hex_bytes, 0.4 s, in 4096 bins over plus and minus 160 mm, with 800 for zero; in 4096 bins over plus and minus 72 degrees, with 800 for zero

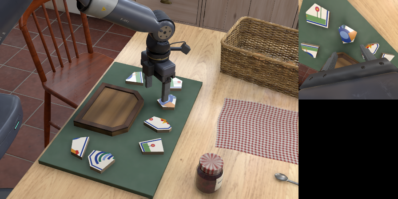R 48 769 993, 1 100 0, 58 0 -82, 74. Base. Camera 849, 2 63 78, 100 -3 0

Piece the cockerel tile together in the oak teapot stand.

9C089389B800800800540800800800
